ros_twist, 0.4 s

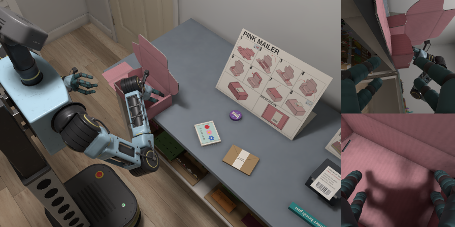R 458 -27 843, 47 23 -85, 44 -90 0, 104, tips 19 -60 131, 19 60 131, -19 60 131, -19 -59 132. L 306 230 818, 62 -78 6, -15 -5 99, 50, tips 18 33 131, 19 -33 131, -19 -33 131, -19 33 131. Base. Camera -57 -857 1981, 36 48 -80, 76 -65 -4

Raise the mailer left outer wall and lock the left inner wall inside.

right_twist: {linear: {x: 0.000, y: -0.001, z: -0.044}, angular: {x: 0.00, y: 0.00, z: 0.00}}
right_gripper: {position: 0.104}
right_thumb: {thumb_x: 0.000, thumb_y: 0.000, thumb_z: 0.000}
right_index: {index_x: 0.000, index_y: 0.000, index_z: 0.000}
right_middle: {middle_x: 0.000, middle_y: 0.000, middle_z: 0.000}
right_ring: {ring_x: 0.000, ring_y: 0.000, ring_z: 0.000}
left_twist: {linear: {x: 0.012, y: -0.001, z: -0.083}, angular: {x: -0.05, y: 0.16, z: 0.10}}
left_gripper: {position: 0.050}
left_thumb: {thumb_x: 0.000, thumb_y: 0.000, thumb_z: 0.000}
left_index: {index_x: 0.000, index_y: 0.000, index_z: 0.000}
left_middle: {middle_x: 0.000, middle_y: 0.000, middle_z: 0.000}
left_ring: {ring_x: 0.000, ring_y: 0.000, ring_z: 0.000}
cmd_vel: {linear: {x: 0.000, y: 0.000}, angular: {z: 0.000}}
